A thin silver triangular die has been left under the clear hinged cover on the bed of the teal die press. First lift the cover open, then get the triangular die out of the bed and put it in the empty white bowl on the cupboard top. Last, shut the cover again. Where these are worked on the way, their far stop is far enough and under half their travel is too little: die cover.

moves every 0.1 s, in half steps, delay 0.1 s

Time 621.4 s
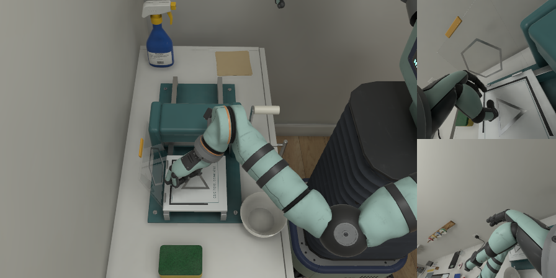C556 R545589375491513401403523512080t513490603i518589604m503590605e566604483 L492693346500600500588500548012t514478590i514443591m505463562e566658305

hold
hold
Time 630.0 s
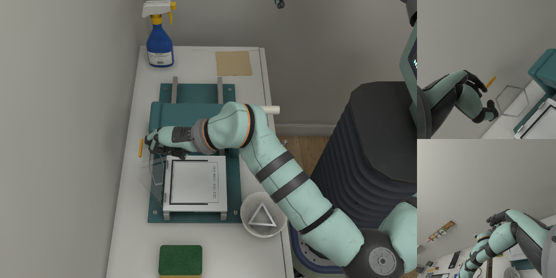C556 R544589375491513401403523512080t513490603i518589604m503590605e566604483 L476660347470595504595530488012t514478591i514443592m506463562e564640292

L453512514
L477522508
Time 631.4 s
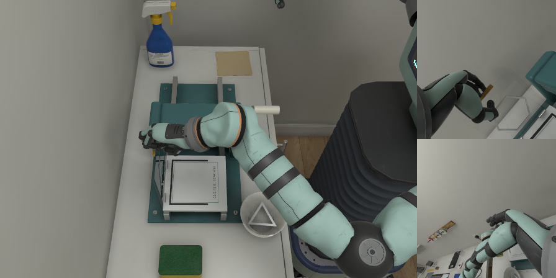C556 R545589375491513401403523512080t513490603i518589604m503590605e566604483 L482664349466594505593534486012t514478591i514443592m506463562e568644287

L573520507501506504500
L569534506501506504500t500503500i500498500
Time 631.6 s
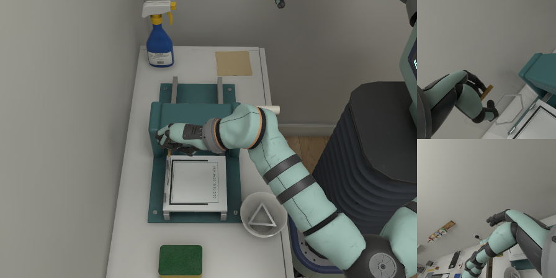C556 R545589375491513401403523512080t513490603i518589604m503590605e566604483 L490665350464593506592536485012t514478591i514443592m506463562e572647283

L565544505501504504500i500497500
L561552506501504504500i500498500
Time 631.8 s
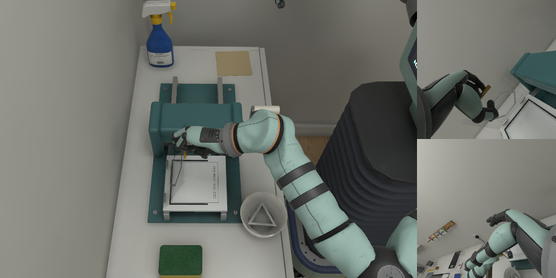C556 R545589375491513401403523512080t513490603i518589604m503590605e566604483 L497669351462592507591539483014t514479591i514442592m506464561e576651281

L550562505501506504500t499505500i499495499m499500502
L538566504501504504500t499502500i499498500m499500503e534538489
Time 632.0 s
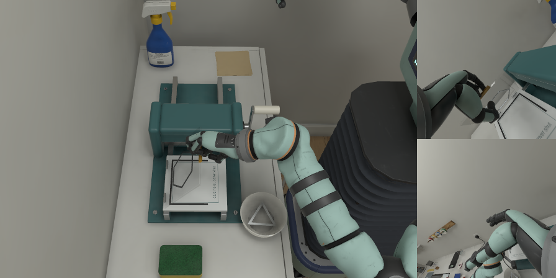C556 R545589375491513401403522512080t513490603i518589604m503590605e566604483 L504675351460591508590541482016t514481591i514440592m506464561e580656279

L532562503501502502500t499506500i499493500m500500501
L526560503501502502500t500502500i500498500
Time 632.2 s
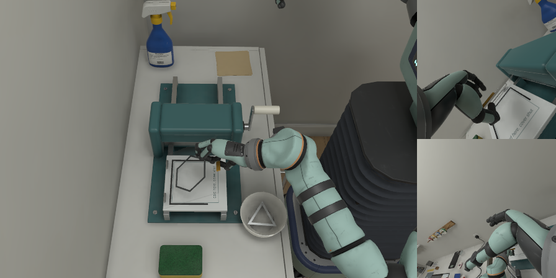C556 R544589375491513401403523512080t513490603i518589604m503590605e566604483 L508684351459591509589542481021t514484591i513437592m505464563e584660278

L520554501t498506500i499495500
L516548500
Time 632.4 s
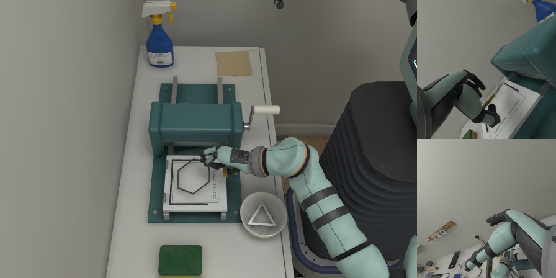C556 R544589375491513401403523512080t513490603i518589604m503590605e566604483 L509690352458590509588543481024t513486591i513435592m505464563e587664278

L512540501
L510534501t500502500
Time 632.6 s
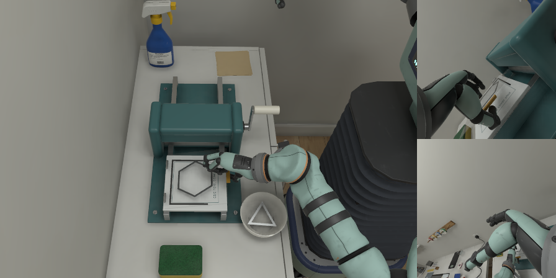C556 R545589375491513401403523512080t513490603i518589604m503590605e566604483 L511695352458590509588543481029t512490591i513433592m505464563e589666279

L506526500499500502500
L504520501t501501499e503506503
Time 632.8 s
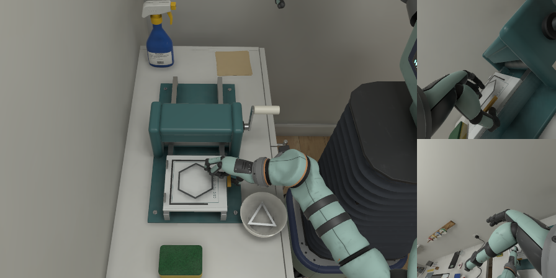C556 R544589375491513401403523512080t513490603i518589604m503590605e566604483 L512699352458590509588543481030t512491591i513432592m505464563e590668279

L502508501t501500499
Lt501499500
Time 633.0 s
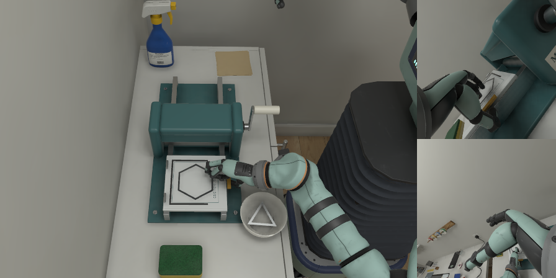C556 R544589375491513401403523512080t513490603i518589604m503590605e566604483 L512701352457590509588544480030t512491591i513432592m505464563e590668279

L502498501
hold
hold
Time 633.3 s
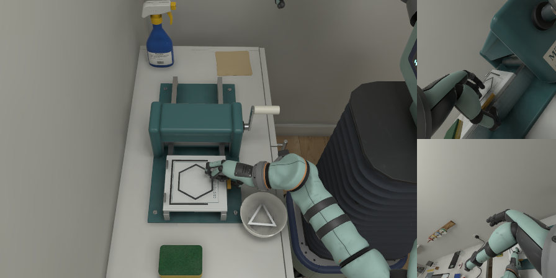C556 R544589375491513401403523512080t513490603i518589604m503590605e566604483 L512701352457590509588544480029t513490591i513432592m505464563e590668279

L511496499
L522492496t500501500i500498500
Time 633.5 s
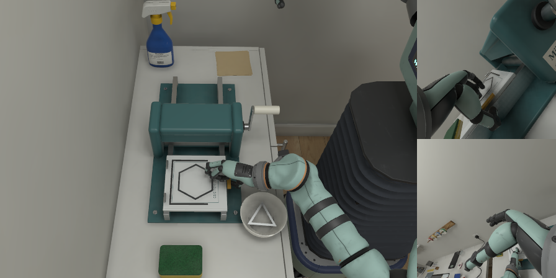C556 R544589375491513401403523512080t513490603i518589604m503590605e566604483 L512701352457590509588544480029t513490591i513432592m505464563e590668279

L534484490t500502501
L542470484
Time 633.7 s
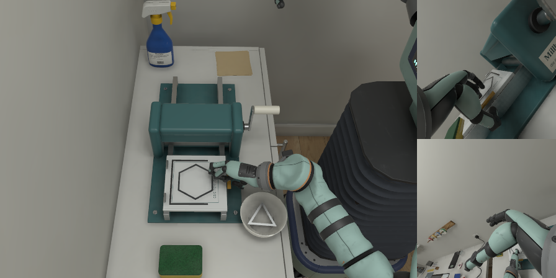C556 R544589375491513401403523512080t513490603i518589604m503590605e566604483 L516700351457590509588544481031t513491591i513431592m505464563e593668277

L532440480501498498500t500506506i500493507
L516414478501494496500t500504505i500497503e488456474
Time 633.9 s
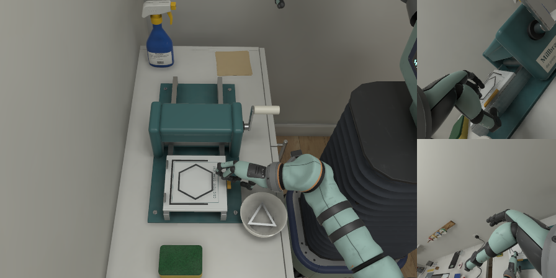C556 R545589375491513401403523512080t513490603i518589604m503590605e566604483 L520694348458590509588543481034t513493593i513428594m505464563e594666274

L505404472498488493500t499505506i500493508e474448481
L500404471497484489500i500496505e472452490
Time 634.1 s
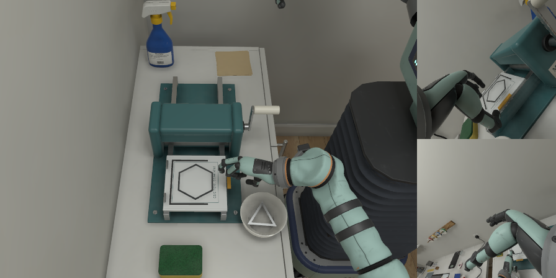C556 R544589375491513401403523512080t513490603i518589604m503590605e566604483 L520681344460592506590540486041t513497598i512423600m505464563e592660271

L499416473499482489500t500505506i500493508e472458497
L500432477498484491500i500496504
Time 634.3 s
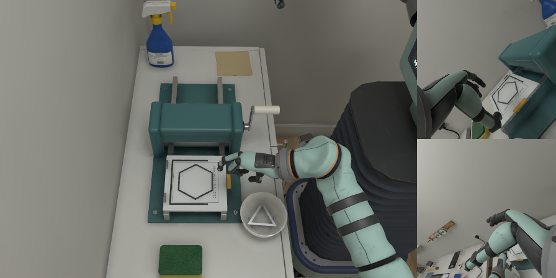C556 R544589375491513401403523512080t513490603i518589604m503590605e566604483 L520675342463593504592537491044t512499600i512420603m505464563e589655270

L502452486498490493500t502507504i501496502
L502468492499494496500t502509501i501494499
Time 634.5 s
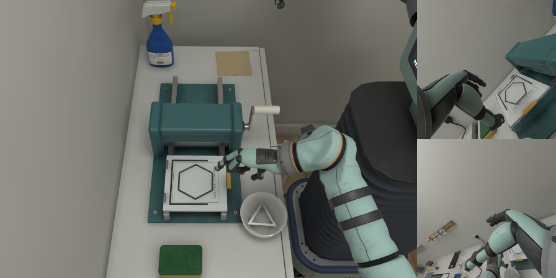C556 R544589375491513401403523512080t513490603i518589604m503590605e566604483 L520669340465594502594535494049t513502603i513417605m505464563e587652270

L501484496t500508500
Li500496499
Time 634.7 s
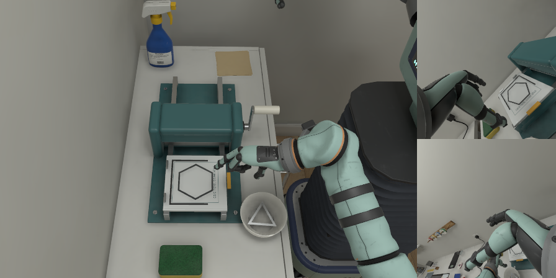C556 R544589375491513401403523512080t513490603i518589604m503590605e566604483 L520668339466594502594534495057t514508603i513413604m505464563e587652270

hold
hold
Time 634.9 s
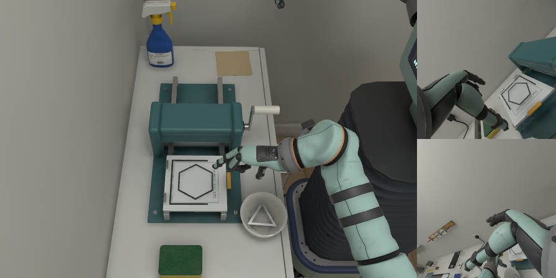C556 R544589375491513401403523512080t513490603i518589604m503590605e566604483 L520668339466594502594534495060t513510603i513411604m505464563e586651270

hold
hold
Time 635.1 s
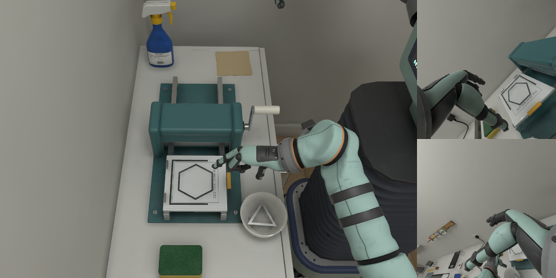C556 R544589375491513401403523512080t513490603i518589604m503590605e566604483 L520668339466594502594534495060t513510603i513411604m505464563e586651270

hold
hold
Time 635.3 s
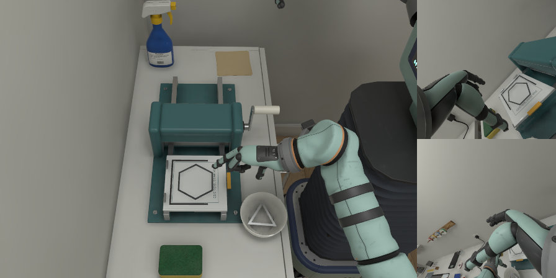C556 R544589375491513401403523512080t513490603i518589604m503590605e566604483 L520668339466594502594534495060t513510603i513411604m505464563e586651270

hold
hold
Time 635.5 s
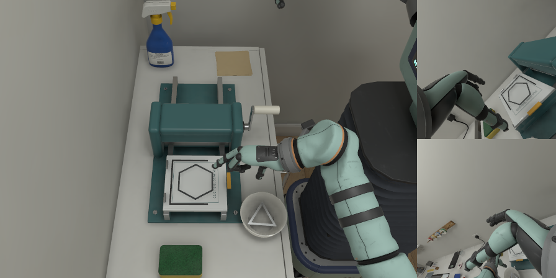C556 R544589375491513401403523512080t513490603i518589604m503590605e566604483 L520668339466594502594534495060t513510603i513411604m505464563e586651270

hold
hold
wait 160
done
